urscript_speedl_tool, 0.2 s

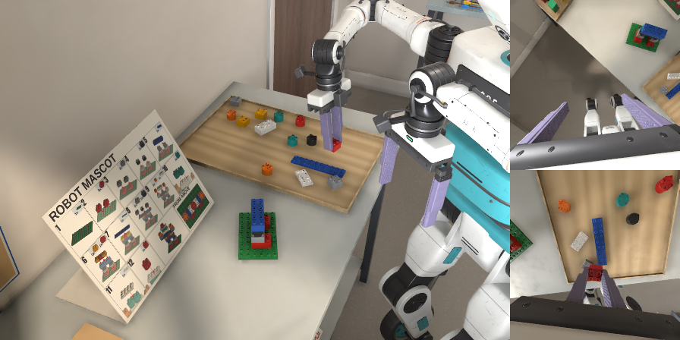R 209 878 1213, 13 98 -11, 68 -1 73, 31. L 297 724 811, 0 100 0, -42 0 91, 128. Base. Camera 1001, 0 63 78, 100 0 0

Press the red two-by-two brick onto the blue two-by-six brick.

speedl(in_tool([-0.017, -0.234, -0.052, 0.11, -0.03, 0.58]), a=5) # right
rq_move(254) # right
speedl(in_tool([0.000, 0.000, 0.000, 0.00, 0.00, 0.00]), a=5) # left
rq_move(0) # left
set_base([0.000, 0.000, 0.00])
